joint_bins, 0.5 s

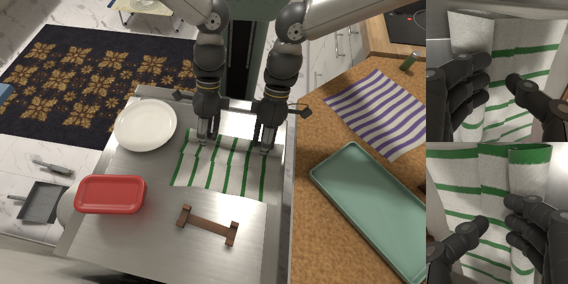R joints 123 14 -125 120 -59 -9 16, 528 -72 899, 43 -3 -90, -90 8 -44, 16, tips 0 -18 145, 23 16 147, 0 16 147, -23 16 146. L joints 115 26 -117 120 -65 -14 -2, 539 93 900, 44 -3 -90, 89 -7 44, 15, tips 0 18 145, 23 -15 146, 0 -15 146, -23 -15 146. Torso joints 653. Camera 849 3 1465, -48 -8 -88, -12 99 -2

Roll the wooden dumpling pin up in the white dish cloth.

123 129 124 113 133 123 114 33 128 128 128 128 128 128 128 128 128 128 128 128 126 125 123 111 138 126 112 33 128 128 128 128 128 128 128 127 129 128 128 128 128
